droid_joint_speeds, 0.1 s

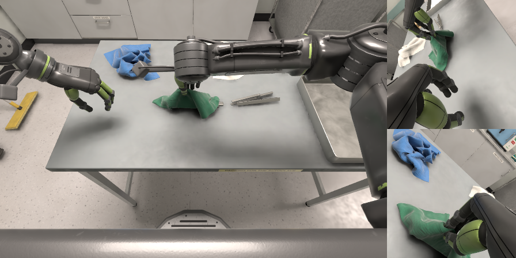R joints 89 16 -95 105 48 -81 88, 491 36 908, 5 0 -100, 99 10 5, 0, tips 14 39 123, 21 49 125, 4 50 124, -12 53 120, -27 48 109. L joints 58 69 -56 105 107 -70 -47, 427 277 907, 0 -1 -100, -25 97 -1, 33, tips 15 -23 124, 24 -71 125, 6 -71 125, -10 -40 66, -22 -40 59. Torso joints 373. Base. Head 0 58. Camera 92 10 1327, 53 -1 -85, 0 -100 1

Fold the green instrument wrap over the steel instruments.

[0.00, 0.01, 0.00, 0.00, 0.00, 0.01, -0.01, 1.00, 0.000, 0.000, 0.000, 0.000, 0.000, 0.000, 0.000, 0.000, 0.000, 0.000, 0.000, 0.000, 0.000, 0.000, 0.000, 0.01, -0.02, 0.00, -0.01, -0.01, -0.01, 0.01, 0.66, 0.000, 0.000, 0.000, 0.000, 0.000, 0.000, 0.000, 0.000, 0.000, 0.000, 0.000, 0.000, 0.000, 0.000, 0.000, 0.000, 0.002, 0.007, -0.01, 0.00, 0.00]
